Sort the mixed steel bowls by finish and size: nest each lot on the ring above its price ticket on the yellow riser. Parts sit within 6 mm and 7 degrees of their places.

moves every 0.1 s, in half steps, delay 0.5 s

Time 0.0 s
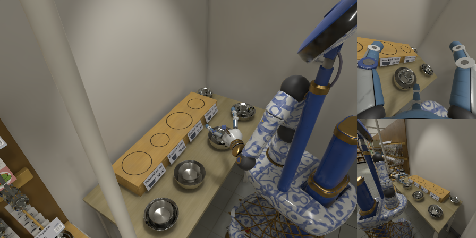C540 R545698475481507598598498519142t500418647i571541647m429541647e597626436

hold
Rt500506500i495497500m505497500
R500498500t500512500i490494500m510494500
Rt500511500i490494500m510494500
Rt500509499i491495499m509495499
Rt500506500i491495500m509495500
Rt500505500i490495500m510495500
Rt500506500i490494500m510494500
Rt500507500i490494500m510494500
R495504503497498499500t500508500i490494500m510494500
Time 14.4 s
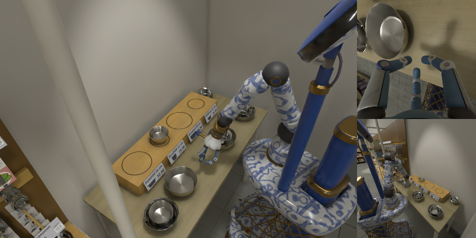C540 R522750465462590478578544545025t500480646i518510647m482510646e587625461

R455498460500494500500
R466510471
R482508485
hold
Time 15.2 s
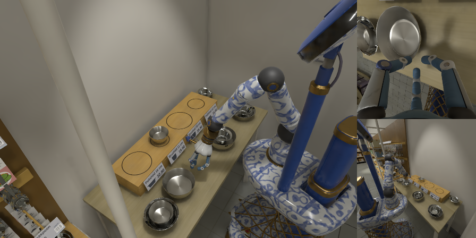C540 R509750454464590476576543549025t500480646i518510647m482510646e580628456

R490542495
R491538494
R490530492
R490522495
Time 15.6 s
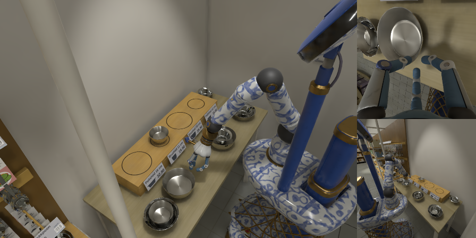C540 R509750454464590476576543549025t500480646i518510647m482510646e580628456

R493512497
hold
hold
hold
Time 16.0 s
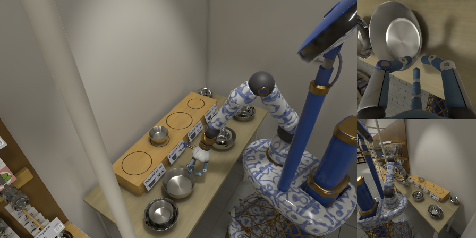C540 R507758453463590475575544549025t500480646i518510647m482510646e573633456

hold
Rt500513498i494496500m506496500
Rt500516495
Rt500517494m505497500
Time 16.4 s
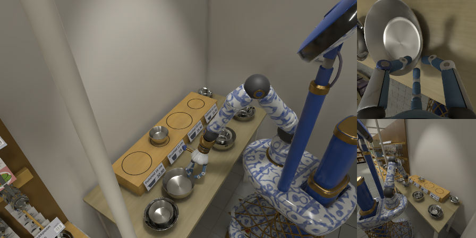C540 R506761452463590475575544549025t500480646i518510647m482510646e569635456

Rt500517492
Rt500516492i498498499m502499500
Rt500516492i497497498m502497499
Rt500516491i496493498m503493499
Ri496490496m503489497
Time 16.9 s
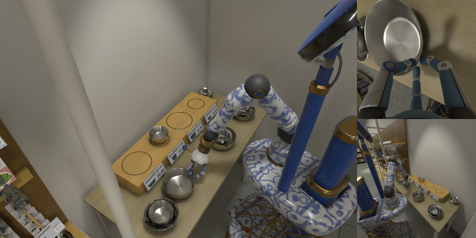C540 R506761452463590475575544549009t500493643i513508647m487508647e570635456

Ri495486496m504486496
Rt500515490i494484494m505484494
hold
R500500500
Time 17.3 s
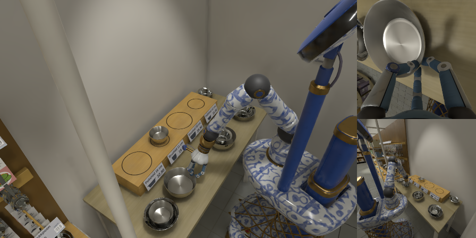C540 R506761452463590475575544549007t500498643i513511647m488511647e570635456

R500496500
R500474500
R500448504
R501420513499504503500e559464493
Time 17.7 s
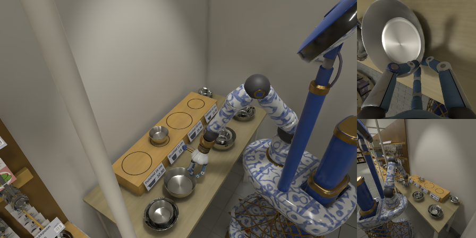C540 R506761452463590475575544549006t500498644i513509647m488509648e570635456

R502404527499508503500
R503406547499514503500
R502418569498520504500i498497498m501496498
R502436588498524504500i498495498m502493497
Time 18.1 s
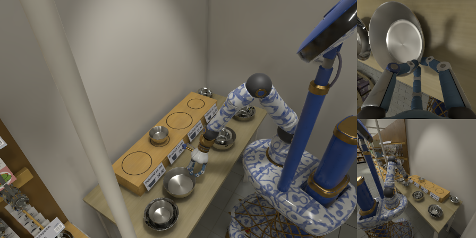C540 R506758452464590476575544549007t500496645i513509648m488509648e571634456

R503452598498528504500i497493497m503491496
R504464603499530503500i496488495m504485495
R503470606499530503500i495484494m506484494
R503474606498530501500i493483493m507483494
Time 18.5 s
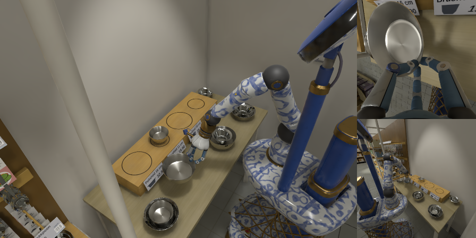C540 R506739460460589479578545543007t500497644i513509647m488509648e585626456

R501474607498530501500
R503474606500530500500
R503474606501530497500e477508505
R503474606501530497500
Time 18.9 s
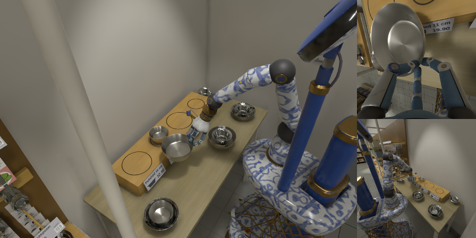C540 R507729482455588487585547525008t500498644i512511647m487511647e592623461

R502474604500530496500
R501478607500532496500
R500486605501530495500
R501510598500528493500
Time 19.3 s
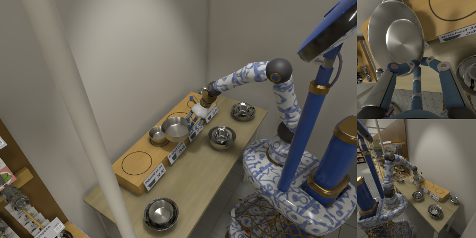C540 R508723508454589497589546502007t500497644i513509647m487509647e589624464

R502534585500526496500
R501548556501516497500
R501548525502506499500
R500530504
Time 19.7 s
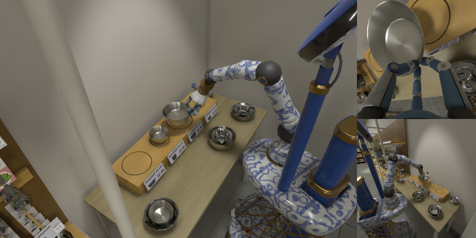C540 R508719529459591506589542483007t500497644i513509647m487509647e582627467

R502510499
hold
hold
R500498500501500502500
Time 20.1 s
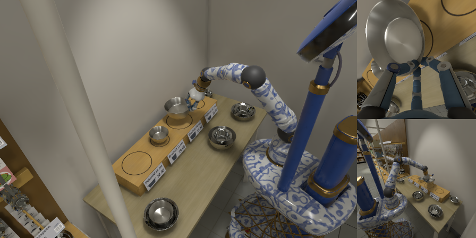C540 R508727545464593511588537470007t500497644i513509647m488509647e570635473

R500498500
R501506497501500506500
R505522492503500512500
R508534493503502512500
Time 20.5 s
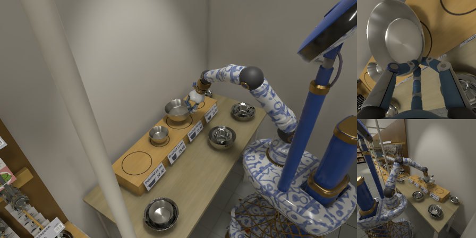C540 R508730545464593512588538470007t500497644i513509647m488509647e568636474

R507538496502502508500
R503532498
R502522499501500502500
R501510497
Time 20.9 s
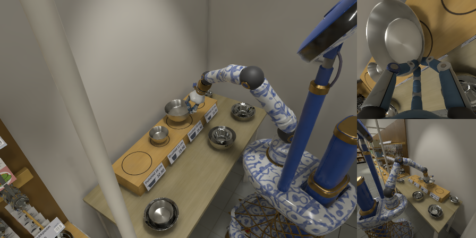C540 R508732544460591513586542470007t500497644i513509647m488509647e570635475

R502502499
hold
hold
R500500500t500509495i500499500m500499500
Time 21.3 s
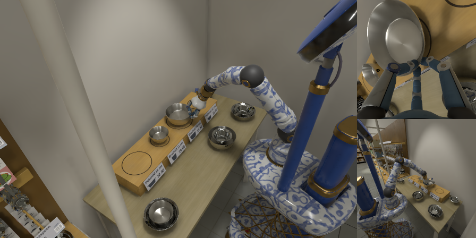C540 R509739544458589514584545470007t500497644i513509647m488509647e570636477

Rt500499500i499500500m501500500
Ri501500500m499500500
R500500500t500498500i502500500m498500500
Rt500499500i503501500m497501500
Rt500498500i503501500m497501500
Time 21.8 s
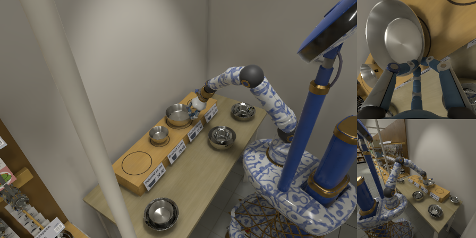C540 R509740543457589514584545470007t500497644i513509647m488509647e569636477

Rt500488500i506503499m494502499
Rt500487500i504501499m497501499
Rt500490501i502500500m499500499
Ri499498500m500499500
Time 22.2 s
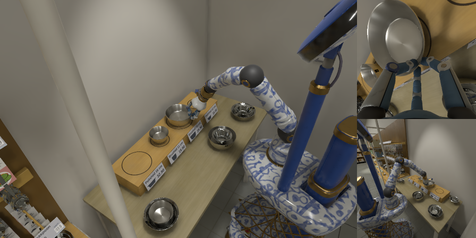C540 R509740543457589514584545470010t500494645i513510647m487510648e569636477

R500498500t500496501i501500500m498500500
R503488498500500496500
R508474498499500494500
R513456494499500494500
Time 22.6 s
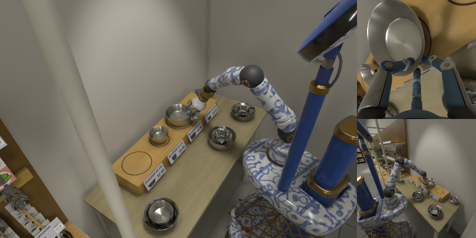C540 R509740543457589514584545470023t500484645i518512646m482511647e569636477

R525450492499500494500t500499500i501500500
R557470482500488500500
R586496476502476508500
R601516474503470512500e578464516
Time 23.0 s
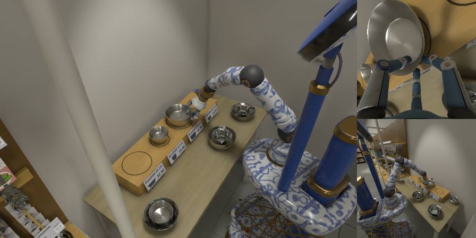C540 R509739543458590514585544470028t500478646i519511646m481511647e569636477

R602526471503468512500
R602532471502468511500
R603532473501468509500
R603532473501466506500
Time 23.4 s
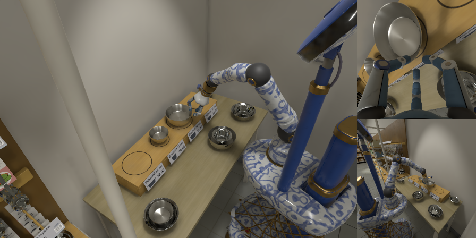C540 R516731541460591512587542473030t500477646i520512646m480511647e577631473

R602532471500466504500
R600532472499468503500
R594534474498468501500
R572536480499474498500
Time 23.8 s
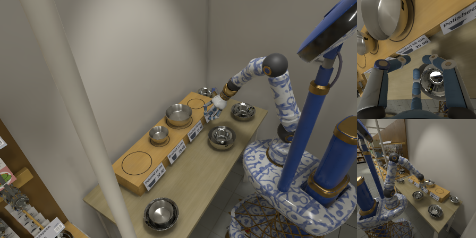C540 R538735534449586503586551494030t500477646i520512646m480511647e592624478

R548536487499484498500
R525522494499492498500
hold
hold
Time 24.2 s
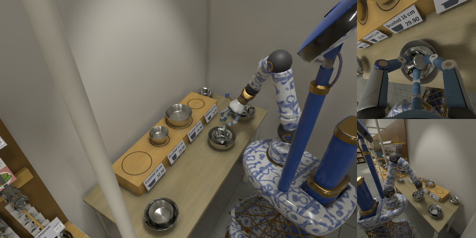C540 R560741527445583491581556515030t500477646i520512646m480511647e597624484

hold
R495520496499500498500
R487536489498500497500
R477532488e467518515
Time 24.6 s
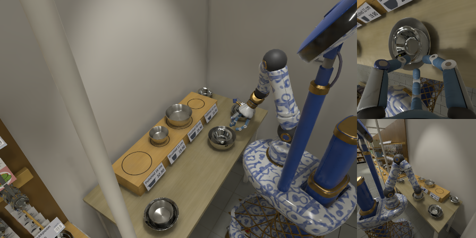C540 R571748523446582483578557526030t500477646i520512646m480511647e595627491

R472520489e473512505
R470514490
R470514490
R470514490
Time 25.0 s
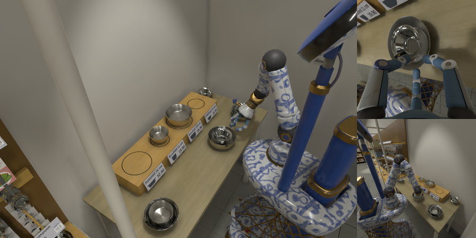C540 R571749523446583483579556526030t500477646i520512646m480511647e593628492

R473512490
R485506495
hold
hold
